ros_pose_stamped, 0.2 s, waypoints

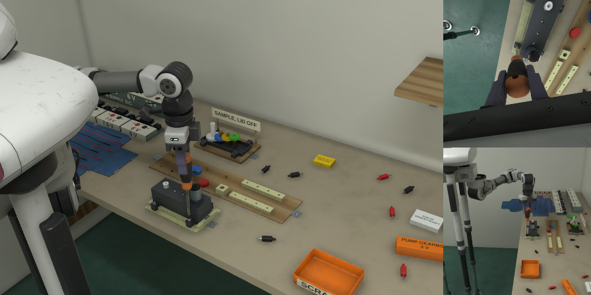R 572 -81 202, -1 0 -100, 93 36 -1, 31. Camera -229 -677 892, 72 44 -55, 49 -87 -6
pose: {position: {x: 0.5721, y: -0.0809, z: 0.2024}, orientation: {x: -0.565, y: -0.825, z: 0.001, w: 0.003}}
gripper: {position: 0.0311}

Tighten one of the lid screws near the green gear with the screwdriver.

pose: {position: {x: 0.5703, y: -0.0818, z: 0.1984}, orientation: {x: -0.768, y: -0.640, z: 0.004, w: 0.001}}
gripper: {position: 0.0224}
